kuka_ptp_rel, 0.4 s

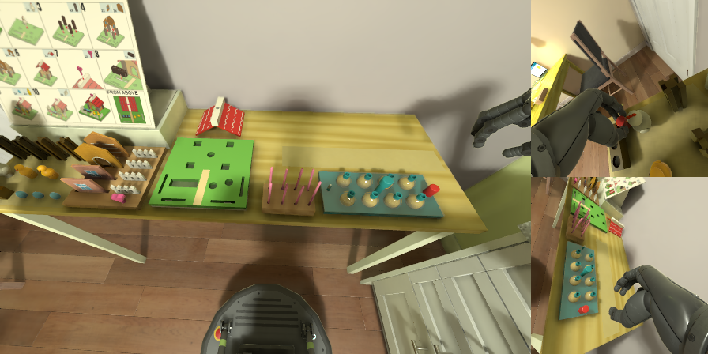R joints 112 92 -74 108 117 -78 -38, 410 -399 993, 16 -2 -99, 57 82 8, 31, tips 15 24 124, 23 69 125, 6 70 125, -10 40 66, -21 39 60. L joints 103 82 -96 67 55 -82 85, 418 749 826, 0 0 -100, 11 -99 0, 15, tips 15 -33 124, 23 -63 126, 6 -63 125, -10 -40 64, -21 -40 57. Torso joints 168. Base. Camera 164 3 1236, 57 2 -82, 2 -100 0

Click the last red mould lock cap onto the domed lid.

R: GRIP(31.2)
L: PTP_REL {A1 0.27, A2 -0.03, A3 0.23, A4 0.08, A5 -0.13, A6 -0.45, A7 -0.18}
L: GRIP(0.1)
L: SET_thumb({thumb_x 0.1, thumb_y 0.9, thumb_z -0.6})
L: SET_index({index_x -0.3, index_y 0.1, index_z -1.1})
L: SET_ring({ring_x 0.1, ring_y 0.1, ring_z -4.2})
L: SET_little({little_x 0.8, little_y -1.1, little_z -1.7})
